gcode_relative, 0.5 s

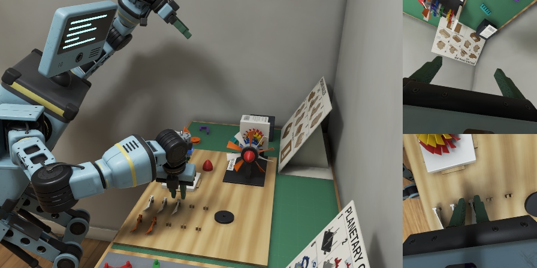R 549 -368 848, 11 33 -94, 95 -31 0, 19. L 603 48 1267, 71 0 -71, 0 100 0, 110. Base. Camera 493 -1432 1503, 11 91 -39, 99 -11 2

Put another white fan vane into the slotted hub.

T1 G91 G1 X1.3 Y2.6 Z-8.5 A0.0 B0.0 C0.0 S0.0
